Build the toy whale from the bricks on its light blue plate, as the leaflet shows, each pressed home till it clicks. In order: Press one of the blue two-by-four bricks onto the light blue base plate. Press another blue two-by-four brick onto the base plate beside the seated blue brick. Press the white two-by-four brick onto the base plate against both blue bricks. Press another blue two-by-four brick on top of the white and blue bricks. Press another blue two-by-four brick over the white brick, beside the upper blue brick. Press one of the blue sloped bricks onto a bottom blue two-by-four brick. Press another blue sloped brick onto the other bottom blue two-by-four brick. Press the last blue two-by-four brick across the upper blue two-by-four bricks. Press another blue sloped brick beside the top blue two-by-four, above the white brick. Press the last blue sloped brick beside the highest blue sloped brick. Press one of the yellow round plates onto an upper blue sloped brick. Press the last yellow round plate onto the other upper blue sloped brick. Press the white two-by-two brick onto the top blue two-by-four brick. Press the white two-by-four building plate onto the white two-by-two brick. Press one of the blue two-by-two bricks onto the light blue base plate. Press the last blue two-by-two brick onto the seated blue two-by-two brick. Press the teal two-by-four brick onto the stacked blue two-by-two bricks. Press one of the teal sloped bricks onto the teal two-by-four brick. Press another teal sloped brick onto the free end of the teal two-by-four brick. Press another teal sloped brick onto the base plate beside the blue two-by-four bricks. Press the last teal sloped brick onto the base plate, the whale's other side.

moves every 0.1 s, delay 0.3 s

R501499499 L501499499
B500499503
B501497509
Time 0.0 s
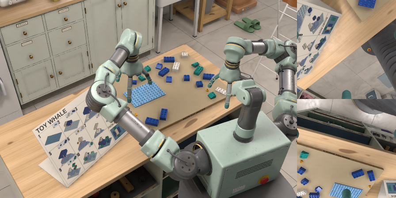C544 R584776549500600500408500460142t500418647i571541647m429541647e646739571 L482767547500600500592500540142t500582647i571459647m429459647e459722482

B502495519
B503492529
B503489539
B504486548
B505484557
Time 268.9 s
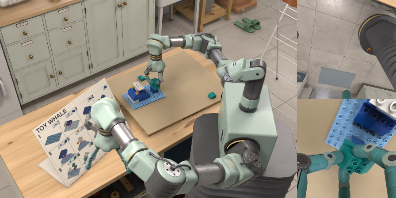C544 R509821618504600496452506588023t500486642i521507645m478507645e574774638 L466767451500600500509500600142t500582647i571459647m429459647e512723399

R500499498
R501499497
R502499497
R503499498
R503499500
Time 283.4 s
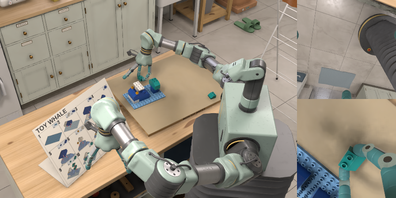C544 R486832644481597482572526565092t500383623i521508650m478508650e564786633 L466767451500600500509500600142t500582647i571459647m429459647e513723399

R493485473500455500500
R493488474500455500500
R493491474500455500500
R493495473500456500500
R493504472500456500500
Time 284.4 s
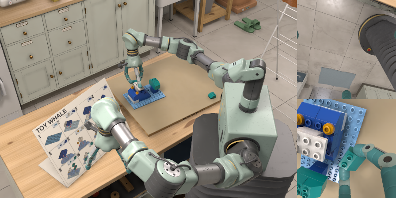C544 R481826622510597476463526589092t500383623i521508650m478508650e544774626 L466767451500600500509500600142t500582647i571459647m429459647e513723399

hold
hold
R501498498
R501499498
R502503495500501500500
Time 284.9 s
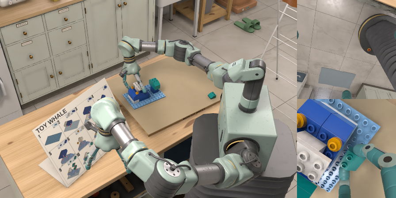C544 R480831619514597478449526582092t500383623i521508650m478508650e542775625 L466767451500600500509500600142t500582647i571459647m429459647e513723399

R503507493
R504508493
hold
R501501497
hold
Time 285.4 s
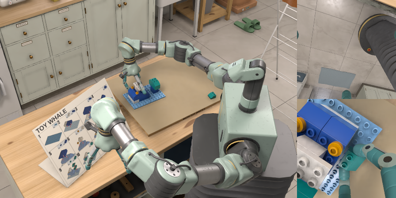C544 R481833618514597478450526583092t500383623i521508650m478508650e543777625 L466767451500600500509500600142t500582647i571459647m429459647e513723399

R501499497
R502499498
R503499499
hold
R502499500
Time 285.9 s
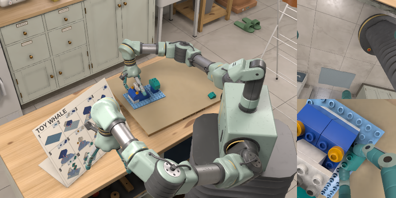C544 R481834617514597478450526583092t500383623i521508650m479508650e543777625 L466767451500600500509500600142t500582647i571459647m429459647e513723399

R501500499
hold
hold
hold
Ri511506500m489506500
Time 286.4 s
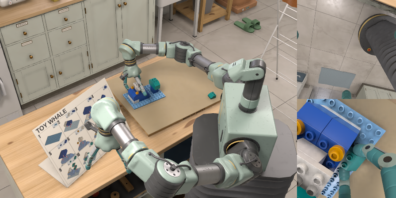C544 R481834617514597478450526583092t500383622i521508649m478508650e544778625 L466767451500600500509500600142t500582647i571459647m429459647e513723399

Ri509505499m491505499
Rm491505499
Rt500501501i508505500m492504500
Ri504502501m497502501
Rt500501502i501501501
Ri499499501m501499501
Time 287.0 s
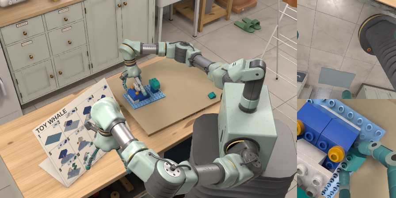C544 R481834617514596478450526583107t500383623i530513649m469514649e543778625 L466767451500600500509500600142t500582647i571459647m429459647e513723399

Rt500502502
Rt500501501m501499500
Rt500499498
Rt500498498
Rt500498498
hold
R501497499t500501501
R501490498
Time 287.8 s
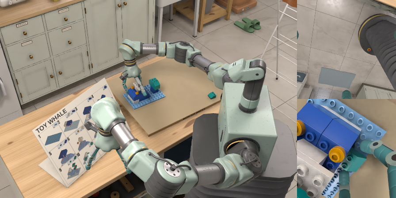C544 R481834617514597478450526583109t500382621i531513650m468514650e543778625 L466767451500600500509500600142t500582647i571459647m429459647e513723399

R501482498
R502478498i500501499m501501499
R503479498t500499499i500502498m501502498
R504486498i500503498m500503498
Ri500503498m500503498
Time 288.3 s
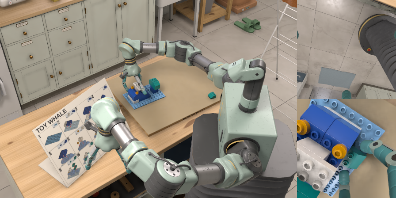C544 R481829617514597478450526583107t500383623i531514649m469514649e543775625 L466767451500600500509500600142t500582647i571459647m429459647e513723399

Rt500500501
hold
hold
Ri491495500m509495500
Rt500499498i492496502m508496502
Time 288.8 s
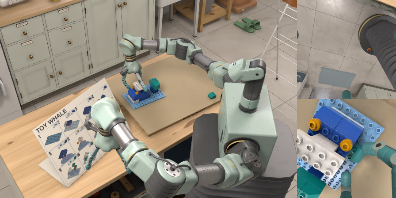C544 R481827617514597478450526583109t500383623i531517647m469517647e544774626 L466767451500600500509500600142t500582647i571459647m429459647e513723399

Rt500498498i492496502m508496502
Ri492496502m508496502
Ri490495500m509495500
Ri489494499m511494499
Ri488493497m512493497
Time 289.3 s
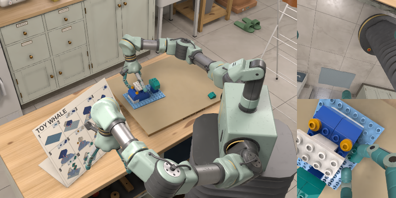C544 R481827617514597478450526583095t500383623i522512649m478512649e544774626 L466767451500600500509500600142t500582647i571459647m429459647e513723399

hold
hold
hold
R501504499
R500509499499500501500
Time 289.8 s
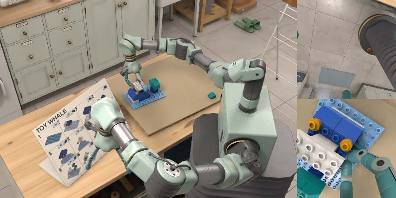C544 R481827617514597478450526583074t500382622i507504647m492504647e544774626 L466767451500600500509500600142t500582647i571459647m429459647e513723399

R500510499
R501507499
R501505499
R502506499i500501500
R502511499i500502500
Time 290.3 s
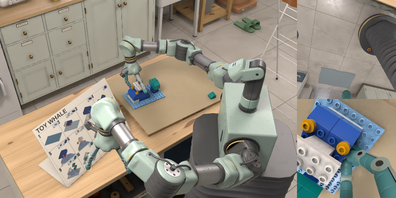C544 R481830617513596477450527582073t500382622i507503646m492504647e544775626 L466767451500600500509500600142t500582647i571459647m429459647e513723399

R502516499i501504501m501502500
R502519499i503506503m501503501
R503520498i504508505m500506503
R503520498i503510505m500508504
R503519498i502512505m500510504
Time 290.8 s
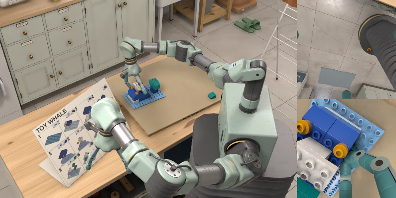C544 R481832617512597477450526583070t500382622i505501644m494501644e544777625 L467767450500600500509500600142t500582647i571459647m429459647e512723399

R503513498
R503507498
R503500499500499498500
R503494500i504503504m499501501
R503488500i505502504
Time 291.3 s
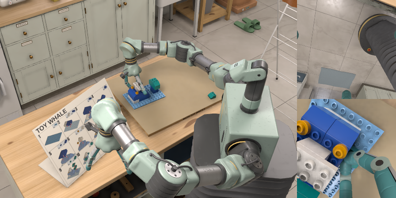C544 R481832617512597477450526583070t500382622i505503644m494503645e544776625 L467767450500600500509500600142t500582647i571459647m429459647e512723399

R502484500i503501502
R502485499i500499500
R502490499i499499499
Ri498499499
hold
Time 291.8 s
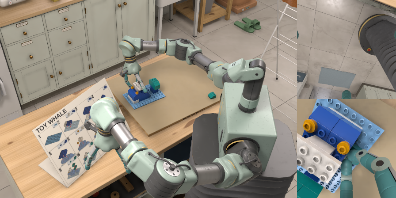C544 R481827617513596477450527582075t500382622i509505648m493504647e544774626 L466767451500600500509500600142t500582647i571459647m429459647e513723399

hold
Ri508505500m492505500
hold
Ri508504499m492505499
Ri508504499m492505499
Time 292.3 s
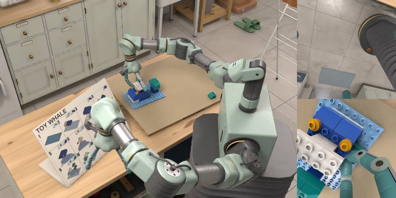C544 R481827617514596477450527582076t500382622i509505647m492504646e544773626 L466767451500600500509500600142t500582647i571459647m429459647e513723399

Ri508505499m491505500
Ri510506500m489506501
Ri511507500m488507501
Ri509505500
Ri506503500
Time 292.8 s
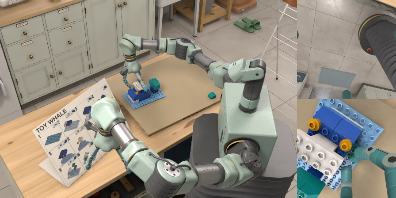C544 R481827617513596477450527582096t500382622i522513646m478513646e544773626 L466767451500600500509500600142t500582647i571459647m429459647e513723399

hold
hold
hold
R502490498504500502500
R502482498508500505500
R502470497514500509500
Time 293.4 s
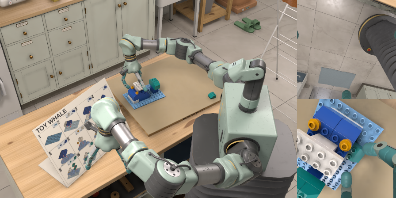C544 R481827617513596477450526582110t500382622i531518646m469518647e544773626 L466767451500600500509500600142t500582647i571459647m429459647e513723399

R502466496518500511500
R502467497516500509500
R502474498510500505500
R501484499504500502500
hold
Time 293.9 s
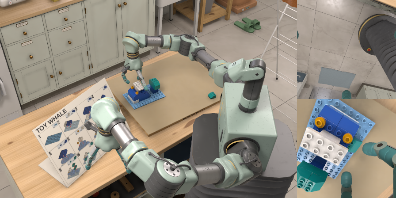C544 R481815617501600498448502585110t500382622i531518646m469518647e549768629 L467767451500600500509500600142t500582647i571459647m429459647e513723399

hold
hold
hold
B500501499
B498510492
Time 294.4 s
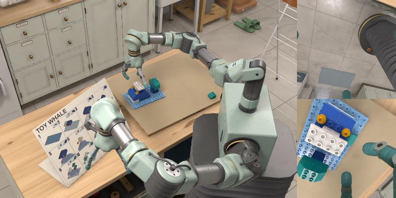C544 R481813617500600500448500585110t500382622i531518646m469518647e550766630 L466767451500600500509500600142t500582647i571459647m429459647e513723399

B496525480
B493541467
B492548461
B492547463
B494536472
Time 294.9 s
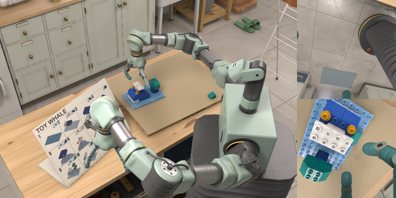C544 R487813616500600499452501588110t500382622i531518646m469518647e557766623 L465767451500600499514501599142t500582647i571459647m429459647e509723394

B497519485
hold
R501505510
hold
hold
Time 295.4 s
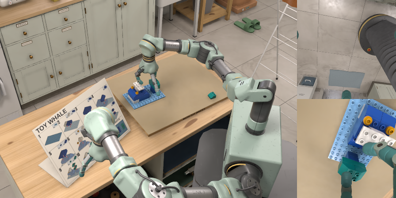C544 R498812607500600500459500591110t500382622i531518646m469518647e568767611 L462768444500600500522500598142t500582647i571459647m429459647e502723388

hold
hold
hold
hold
hold
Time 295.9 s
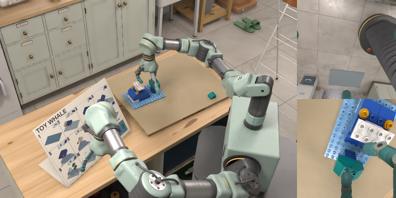C544 R499812608500600500459500591110t500382622i531518646m469518647e568766612 L463767444500600500522500598142t500582647i571459647m429459647e502723387

hold
hold
R510495498500509500500
R520492499499520500500
R531495501498533500500
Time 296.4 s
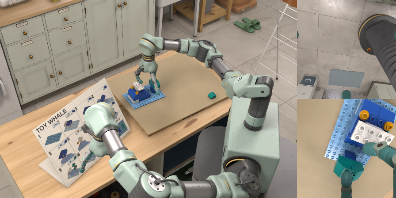C544 R499813608500600500459500591110t500382622i531518646m469518647e568766612 L463767445500600500522500598142t500582647i571459647m429459647e502723388

R537500503498541500500
R538505503497546500500
R537506502497548500500
R534506501497548500500
R532506501498548501500
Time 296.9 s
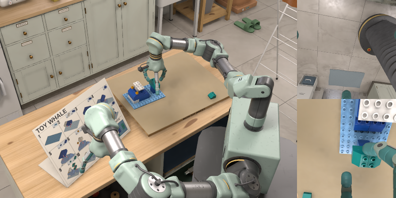C544 R510812609499600498505502600110t500382622i531518646m469518647e580768615 L463767445500600500522500598142t500582647i571459647m429459647e502723388

R530505500498548501500
R529505501498549502500
R528505500498549502500
R528505501498549503500
R527504500499548503500
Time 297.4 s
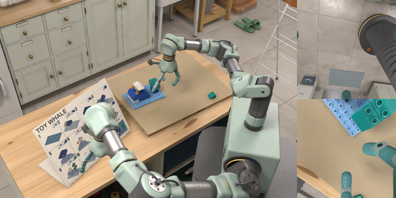C544 R524815610495600496571506570110t500382622i531518646m469518647e596770617 L463767445500600500522500598142t500582647i571459647m429459647e502723388

R527504500499548503500
R526504499499548503500
R526504500500549503500
R526504500500549502500
R526505500501549502500
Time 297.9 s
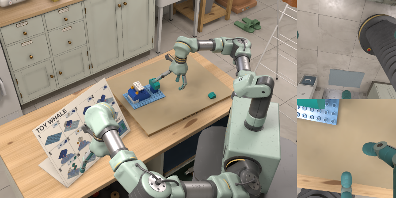C544 R536818611489599500599511504110t500382622i531518646m469518647e612764617 L463767445500600500522500598142t500582647i571459647m429459647e502723388

R526505500501548502500
R525504500502548503500
R525504500502548502500
R526504500502549502500
R526505500502549501500
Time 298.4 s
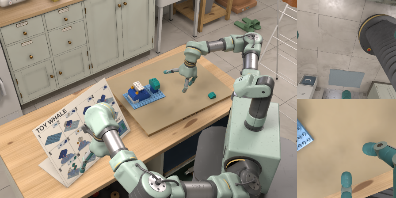C544 R548821612489599511571515431110t500382622i531518646m469518647e623756614 L463767445500600500522500598142t500582647i571459647m429459647e502723388

R527505500502549501500
R526505500503548501500
R528505500503548500500
R528505501503548500500
R530505501503548499500e505503499
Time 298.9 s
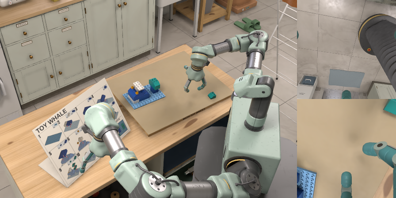C544 R558823612498598519513519403110t500382622i531518646m469518647e628753612 L463767445500600500522500598142t500582647i571459647m429459647e502723388

R531505502503548499500e507502498
R533506501502548499500
R537507502502548498500
R539508502502546498500
R537507502501537498500
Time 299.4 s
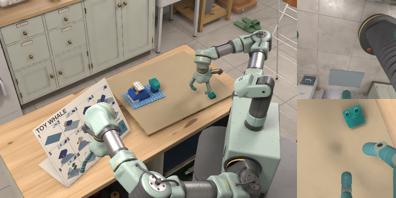C544 R573827614515597518439523424110t500382622i531518646m469518647e632752611 L463768445500600500522500598142t500582647i571459647m429459647e502723388

R530506502501526499500
R519502500500514499500
R509500499
hold
hold
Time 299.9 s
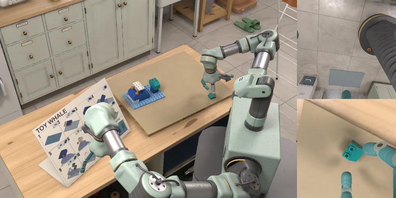C544 R586830615523597511413526459110t500382622i531518646m469518647e639749608 L463767445500600500522500598142t500582647i571459647m429459647e502723388

hold
R501506501501499500500
R501512502
R500517501
R500515500500499501500
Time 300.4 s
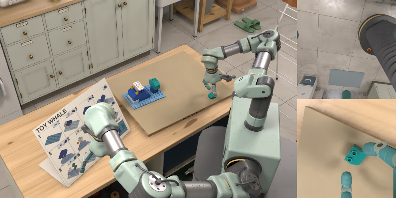C544 R587830615524597511412526459110t500382622i531518646m469518647e639749608 L463767445500600500522500598142t500582647i571459647m429459647e502723388

R500509499
R501503499
R501499499500500500500
hold
hold
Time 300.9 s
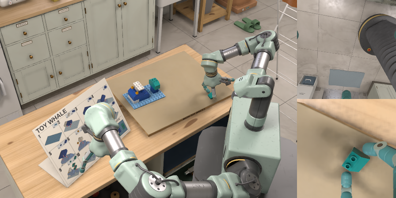C544 R586836615523597511413526458110t500382622i531518646m469518647e638751609 L463767445500600500522500598142t500582647i571459647m429459647e502723388

Ri490495500m509495500
Ri492496502m508495502
Ri492496502m508495502
Ri491494500m510494500
Ri490494498m510494498
Ri488493497m514493496
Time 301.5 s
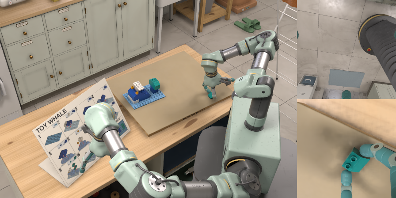C544 R586836615523597511413526458099t500382622i524514648m476513648e637751609 L463767445500600500522500598142t500582647i571459647m429459647e502723388

Ri486495497m514495496
Ri486497497m513497497
Rm512499497
Ri486499496m513499496
hold
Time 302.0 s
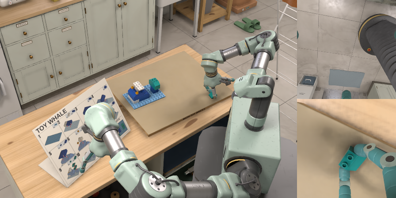C544 R586836615523597511413526458093t500382622i522508649m479508649e637751609 L463767445500600500522500598142t500582647i571459647m429459647e502723388

hold
R496489498
R489481497500499500500
R471477494500492500500
R454482490500484500500
R437488487500474500500
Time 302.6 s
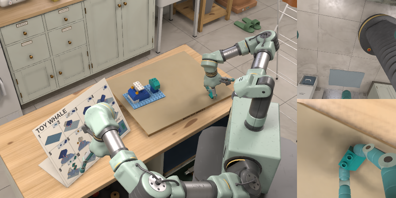C544 R585834615523597511413526458093t500382622i521509650m479508649e637751609 L463767445500600500522500598142t500582647i571459647m429459647e502723388

R430492486500467500500
R426494486500460500500
R427495485500457500500
R427495485500454500500e435537505
R427494485500453500500
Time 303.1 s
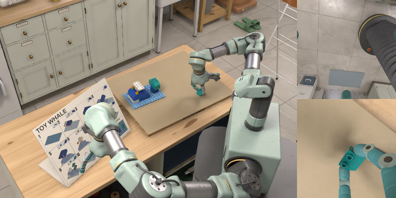C544 R562828611519597518431526432093t500382622i521509650m479508649e617762616 L463767445500600500522500598142t500582647i571459647m429459647e502723388

R427493486501452501500
R427494486501452501500
R427495486500455501500
R427495487500458500500
R432500487500465500500
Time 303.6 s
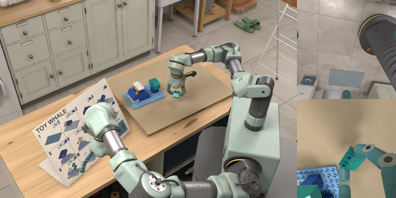C544 R529827605503597525491526404093t500382622i521509650m479508649e590775616 L463767445500600500522500598142t500582647i571459647m429459647e502723388

R440505489501471501500e453501486
R455512491501481501500
R471515495500488501500
R487512497
hold
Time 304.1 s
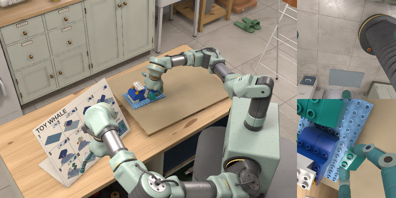C544 R498827600489597523545525414093t500382622i521509650m479508649e569776611 L462768445500600500522500598142t500582647i571459647m429459647e502723388

hold
hold
hold
R499502501
R498505504501500501500
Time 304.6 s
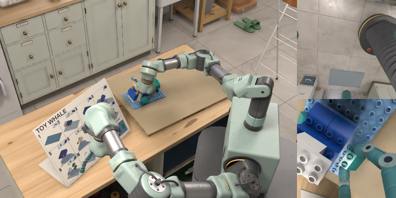C544 R492831599487597522550525417093t500382622i521509650m479508649e567778610 L463767445500600500522500598142t500582647i571459647m429459647e502723388

R498506505
R499503503
R500501501
R500500498
hold
